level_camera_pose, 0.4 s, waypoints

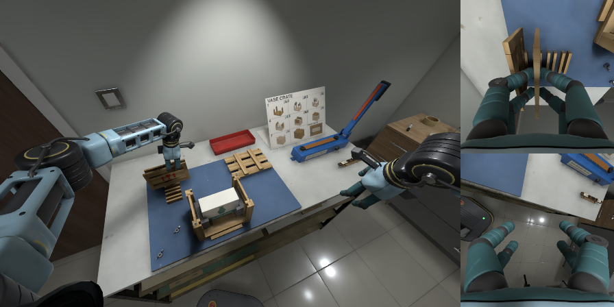R 363 400 249, 13 93 35, 76 -32 57, 67, tips 18 -42 131, 19 41 131, -19 42 131, -19 -41 131. L -253 560 454, -19 98 -7, 37 0 -93, 1, tips 19 8 129, 19 -9 130, -19 -9 130, -19 8 130. Base. Camera 711, 0 72 69, 100 0 0
R591600312513593535576468557067t500500500i500500500m500500500r500500500 L437640364481598493537500407001t500500500i500500500m500500500r500500500 B500500500

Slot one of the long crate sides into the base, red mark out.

Ri500501500m500501500r500499500 L442615360486598485575500433000t500479488i500533477m500533475r500466475
